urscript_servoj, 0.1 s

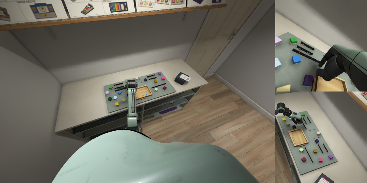R joints 25 19 98 5 -74 -6, 668 -228 100, 10 -2 -99, 95 -30 10, 0, tips 20 42 147, 22 68 149, 8 53 89, -14 48 79. Torso joints 654. Base. Camera 93 -35 827, 54 -28 -79, -46 -89 0
servoj([0.4311, 0.3292, 1.7060, 0.0933, -1.2938, -0.1077])
rq_move(255)
set_thumb([0.020, 0.042, 0.147])
set_index([0.022, 0.068, 0.149])
set_middle([0.008, 0.053, 0.089])
set_ring([-0.014, 0.048, 0.079])
set_torso([0.654])
set_base([0.000, 0.000, 0.0000])

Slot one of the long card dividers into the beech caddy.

servoj([0.4283, 0.3358, 1.6911, 0.0904, -1.2885, -0.1064])
rq_move(242)
set_thumb([0.020, 0.038, 0.149])
set_index([0.021, 0.074, 0.150])
set_middle([0.008, 0.053, 0.090])
set_ring([-0.014, 0.048, 0.080])
set_base([0.027, 0.000, 0.0000])
